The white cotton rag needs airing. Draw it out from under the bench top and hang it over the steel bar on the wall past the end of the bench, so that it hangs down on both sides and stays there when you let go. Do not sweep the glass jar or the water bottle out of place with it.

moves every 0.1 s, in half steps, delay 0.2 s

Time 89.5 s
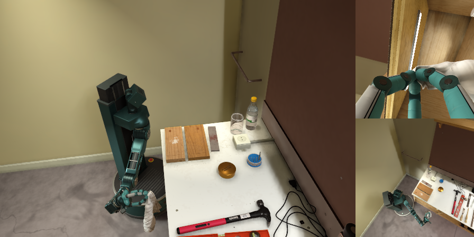C538 R429826499598480509515592536000t500494653i509505654m494504653e391870562

hold
R500498500
R500494500
R500488500e500490500
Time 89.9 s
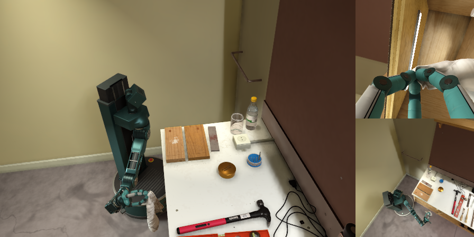C538 R429826499598480509515592536000t500494653i509505654m494504653e391870562

R500480500e500480503
R500474500e500474503
R500470500e500470503
R500464500e500466500
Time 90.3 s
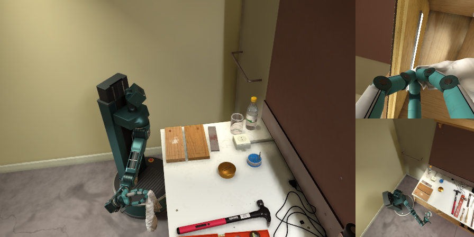C538 R429823499598480508515592536000t500494653i509505654m494504653e391866562

R500458500e500462500
R500454500e500462500
R500458500e500464500
R500466500e500468503
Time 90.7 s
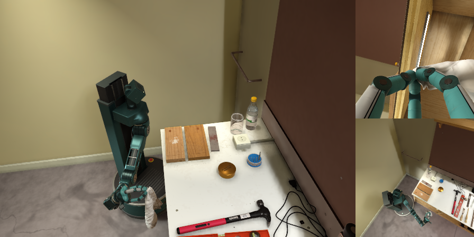C538 R429814499598480508515592536000t500494653i509505654m494504653e391858562

R500468500e500468503
R502468501e500466503
R502462501e502462501
R500458500e500460500
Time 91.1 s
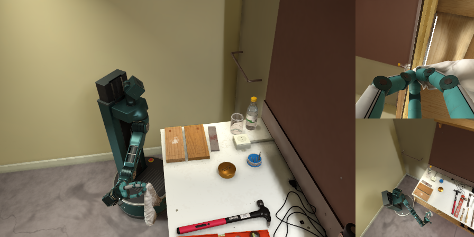C538 R429807499598480508515592536000t500494653i509505654m494504653e391850562

R500460500e500462500
R500464500e500464503
R500466500e500464503
R500464500e500464503
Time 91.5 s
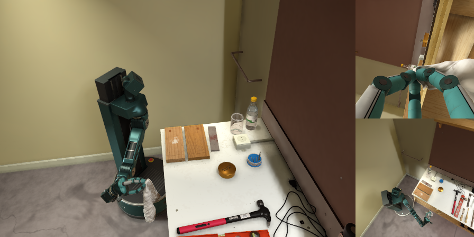C538 R429798499598480508515592536000t500494653i509505654m494504653e391842562

R500462500e499464502
R500462500e500464500
R500466500e500466503
R500464500e500464503
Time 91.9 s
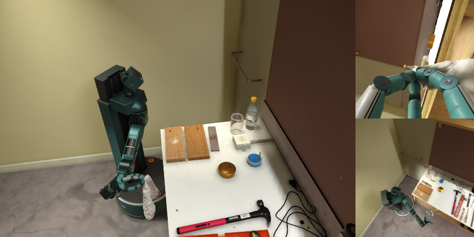C538 R429790499598480508515592536000t500494653i509505654m494504653e391834562

R500462500e500464503
R500464500e500466503
R500468500e500468503
R500464500e500466503
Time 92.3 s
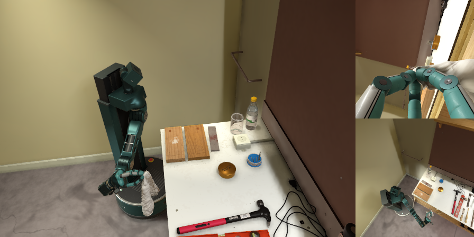C538 R429782499598480508516592536000t500494653i509505654m494504653e391826562

R500464500e500466503
R502466501e500466503
R500466500e500464503
R500462500e499464502
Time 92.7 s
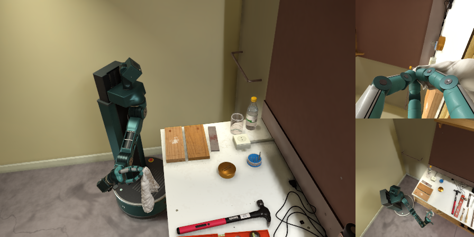C538 R429775499598480508515592536000t500494653i509505654m494504653e391819562

R500464500e499466502
R500464500e500466503
R500466500e500466503
R500464500e500466503
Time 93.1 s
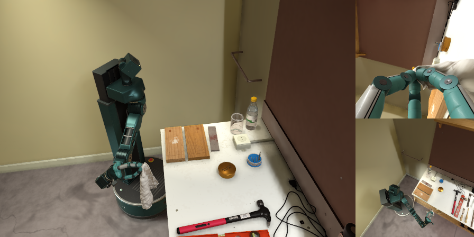C538 R429767499598480508515592536000t500494653i509505654m494504653e391811562

R500466500e500466503
R500466500e500466503
R502466501e500466503
R502460501e500464503
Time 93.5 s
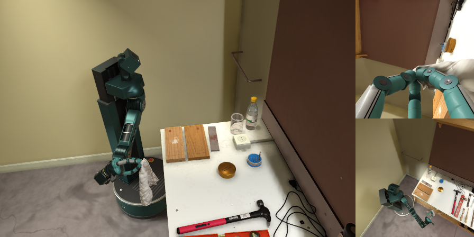C538 R429759499598480508515592536000t500494653i509505654m494504653e391803562

R500460500e500462500
R500464500e500464500
R500466500e500466503
R500464500e500464503
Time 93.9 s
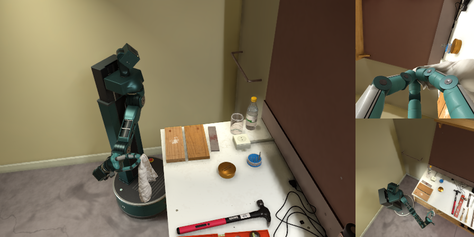C538 R429751499598480508515592536000t500494653i509505654m494504653e391795562

R500464500e499464502
R499464502e499464502
R500462500e499464502
R500464500e500464500
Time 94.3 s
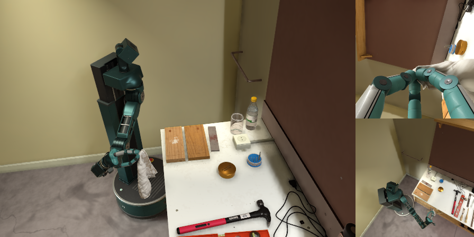C538 R429744499598480508515592536000t500494653i509505654m494504653e391787562

R500464500e502466501
R500464500e500466503
R500464500e500466503
R500466500e500466503
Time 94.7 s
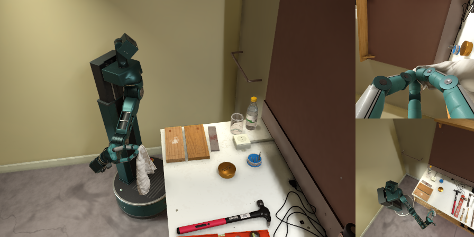C538 R429736499598480508515592536000t500494653i509505654m494504653e391779562

R502468501e500466503
R502474501e502466504
R500480500e500474503
R500488500e499486502
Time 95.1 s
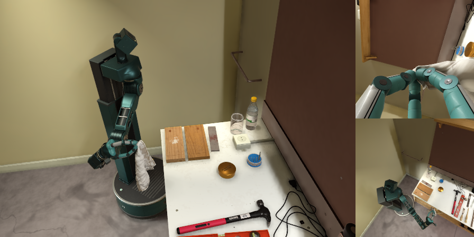C538 R429728499598480508515592536000t500494653i509505654m494504653e391772562

Re500494500
R500496500
hold
hold
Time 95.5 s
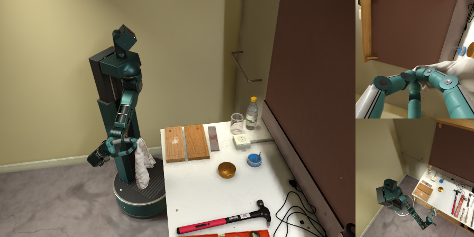C538 R429726499598480509515592536000t500494653i509505654m494504653e391770562

R507492501498500499500
R514482502496500499500
R526470503494496498500
R538460508493494496500
R551448511491494495500
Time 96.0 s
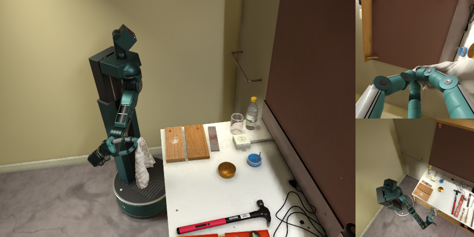C538 R431724499598480509516593534000t500494653i509505654m494504653e393769561

R561436517488492493500
R569430521486490491500
R575426526486490491500
R577428530486488491500
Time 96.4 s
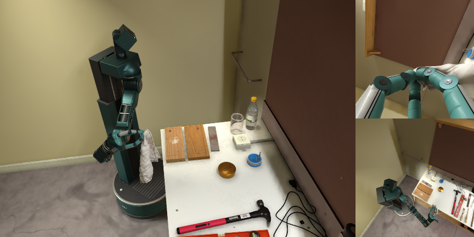C538 R443712502596477517518594528000t500494653i509505654m494504653e400765558

R578432534488488493500
R579436537488490493500
R579438540488492493500
R582440542489492491500
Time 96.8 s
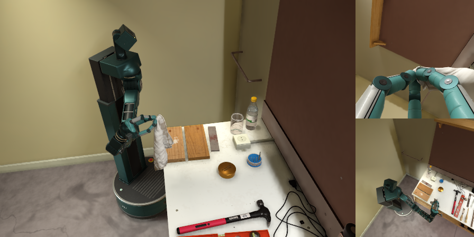C538 R459697509593474527521596520000t500494653i509505654m494504652e411759555

R582444545489490491500
R582448548489490491500
R583448551491492492500
R583452554491494492500
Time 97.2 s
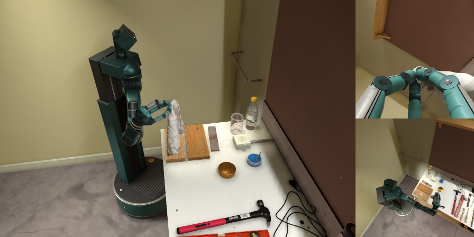C538 R477684519589471536526596513000t500494653i509505654m494504652e424754554

R580454557491494492500
R579456558492492491500
R579456558494492492500
R579460561494494492500
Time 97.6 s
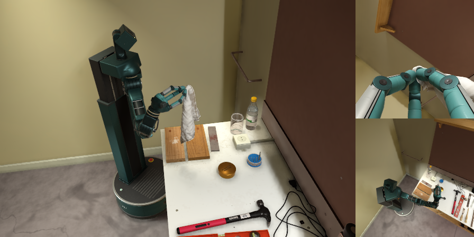C538 R495674531585468543531595508000t500494653i509505654m494504652e437750557

R578462565494496492500
R579464568495496493500
R579466568495496493500
R577468570495496493500
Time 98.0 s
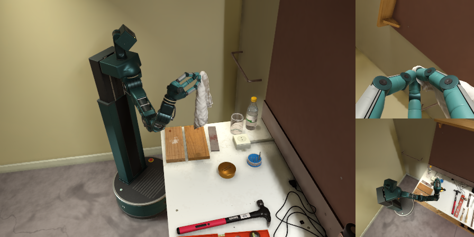C538 R512665545581466548536593505000t500494653i509505654m494504652e451745562

R576470571497496495500
R575472573497496495500
R573476574
R574480577498500496500
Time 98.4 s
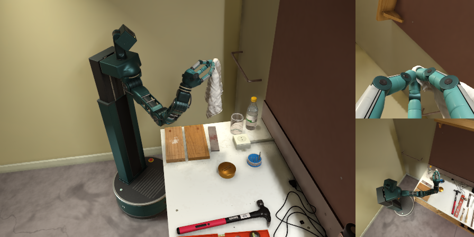C538 R528658560577464552540591504000t500494653i509505654m494504652e464740569

R572482579498500496500
R572484579
R571486580498500499500
R570490582
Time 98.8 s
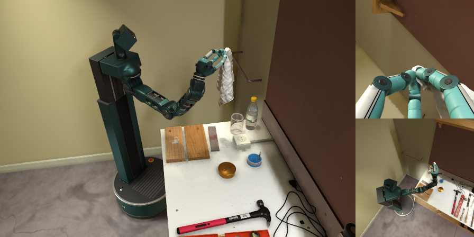C538 R545654577576462553543590503000t500494653i509505654m494504652e475737580

R569494583
R567496585500502500500
R566496586
R563498587499504502500
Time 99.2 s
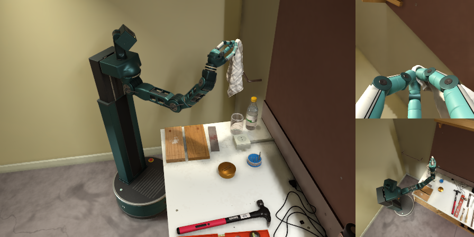C538 R560652595576462553543590502000t500494653i509505654m494503652e484734592

R562500588
R561502590500504503500
R558504590499504504500
R555508593498506506500
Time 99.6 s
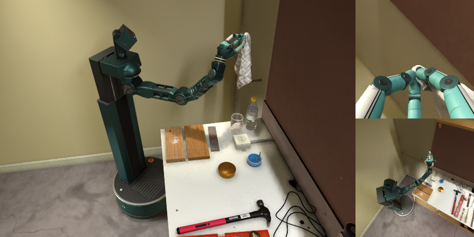C538 R574651615577463552543590501000t500494653i509505654m494503652e490730605

R554508594499506507500
R551510595499506507500
R547512597499506507500
R543512598498508509500
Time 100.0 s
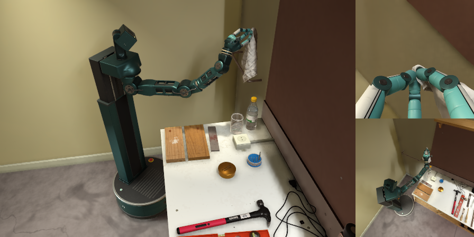C538 R585653632580467549539592499000t500494653i509505654m494503652e493728616

R540514599497508510500
R536516600495508512500
R533518601495510512500
R529520602494510513500
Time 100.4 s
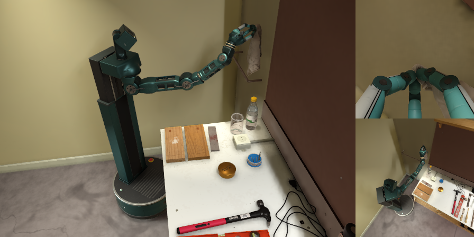C538 R596657656585474545532595495000t500494653i509505654m494503652e495722634

R524522603494510516500
R516522597493508518500
R510522591492508516500
R504518576493508512500
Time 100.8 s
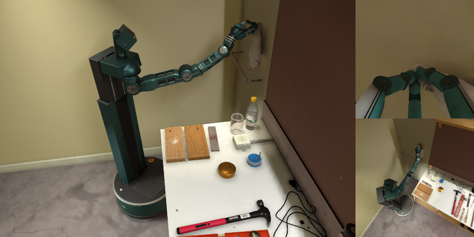C538 R602662678591485539521597489000t500494653i509505654m494503652e494715648

R501518561494506510500
R501512540495502509500
R499508523496502505500
R498502509
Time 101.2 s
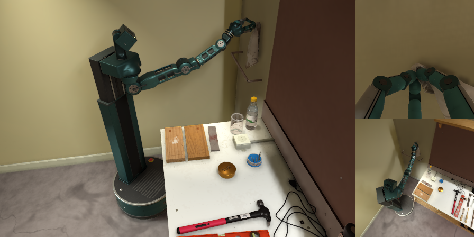C538 R603666694594496535511598483000t500494653i509505654m494503652e491710656

R500502503499500502500
hold
hold
hold
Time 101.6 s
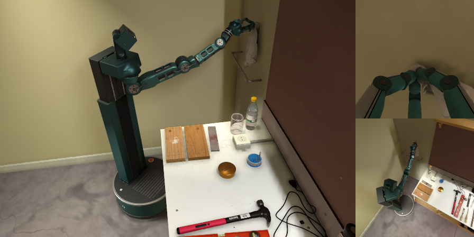C538 R603667696594498535509598481000t500494653i509505654m494503652e491709657

hold
hold
hold
hold
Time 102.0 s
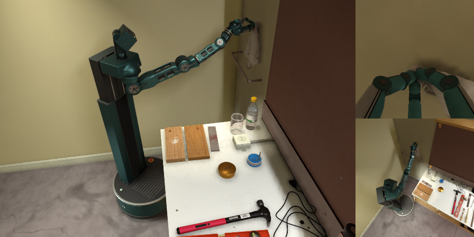C538 R603667696594498535509598481000t500494653i509505654m494503652e491709657

hold
hold
hold
hold
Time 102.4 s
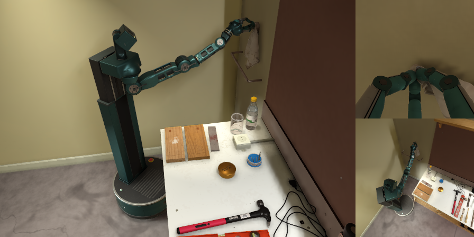C538 R603667696594498535509598481000t500494653i509505654m494503652e491709657

hold
R502506501
R503514500499500502500
R504520501
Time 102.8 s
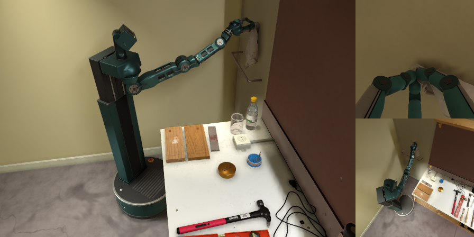C538 R603667696594498535509598481000t500494653i509505654m494503652e491709657

R507524501499500502500
R507524501
R506524499499500502500
R506524499
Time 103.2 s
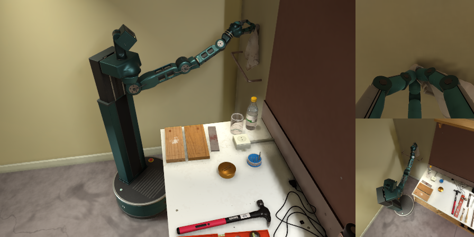C538 R604672696594499535508598480000t500494653i509505654m494503652e491712657

R506526499499500502500
R506528499
R507530501497500500500
R507532501498498499500
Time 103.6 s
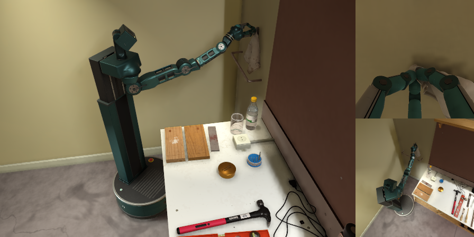C538 R605677696594500535507598480000t500494653i509505654m494503652e492716657

R506540499498498496500
R504552498497498495500
R504558498498496493500
R501558498498496493500
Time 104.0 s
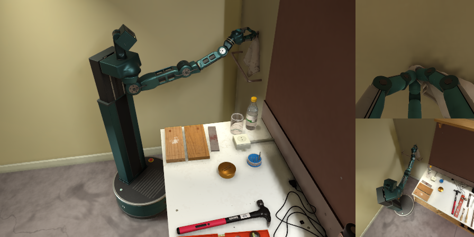C538 R606685697593499536509597478000t500494653i509505654m494503652e493722656

R498552499499496494500
R496538499
R496524499500500497500
R497512500
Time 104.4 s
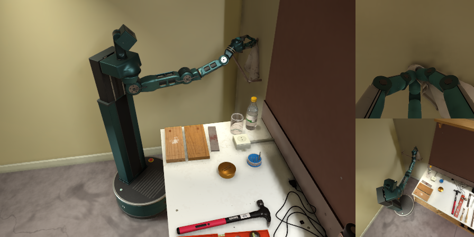C538 R607697696592496538514596478000t500494653i509505654m494503652e493732655

hold
hold
hold
R500500500
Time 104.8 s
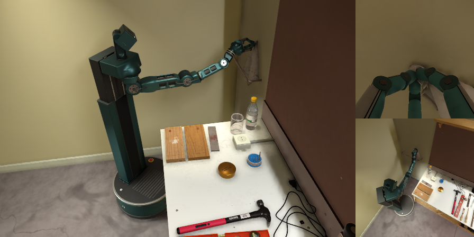C538 R606699696592495538515596477000t500494653i509505654m494503652e493734655

hold
hold
R496506502500498497500
R492514504
R485528503502496494500
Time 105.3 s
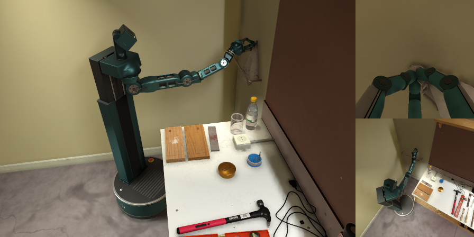C538 R606700697592494539516596477000t500494653i509505654m494503652e493735655

R476538506503492490500
R464548506503492487500
R449548505503492484500
R436546504503492484500
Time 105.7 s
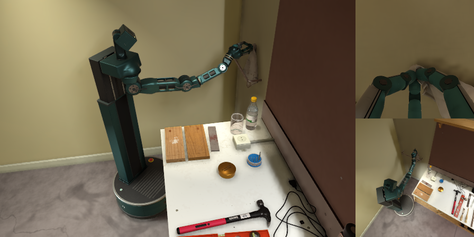C538 R601707698590488543523595480000t500494653i509505654m494503652e491748655

R431536502504494485500
R427528497505496488500
R426524495505496488500
R425524493505498491500
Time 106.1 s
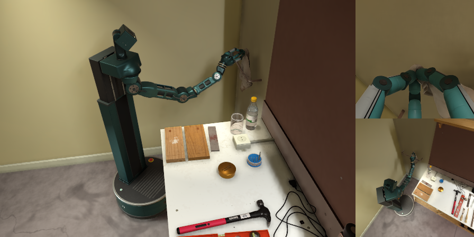C538 R586716698586478546533593484000t500494653i509505654m494503652e483770654

R427526491504500495500
R431530492503502497500
R433538493503502500500
R441548495502502504500
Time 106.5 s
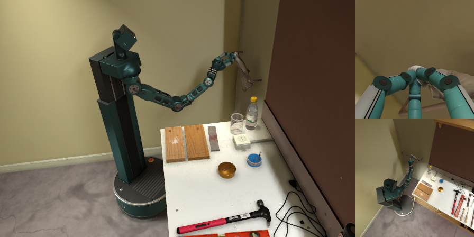C538 R571722696585473545537592486000t500494653i509505654m494503652e472785652

R451556496501504508500
R463564495500504513500
R471570497498504514500
R480574499497504516500
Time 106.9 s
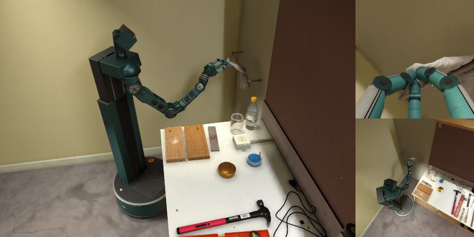C538 R560734695588478543531594486000t500494653i509505654m494503652e460797651

R487574500496504517500
R494576501494502516500
R502576501494502516500
R510576501494502516500
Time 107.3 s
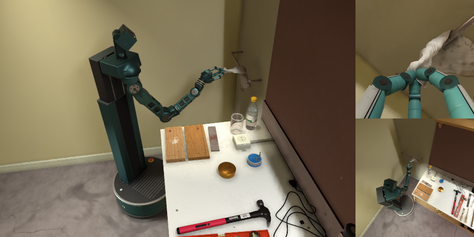C538 R556751695591490541519597482000t500494653i509505654m494503652e451802649

R517574501494500516500
R526572503492500516500
R534568503492502516500
R543562505493502518500
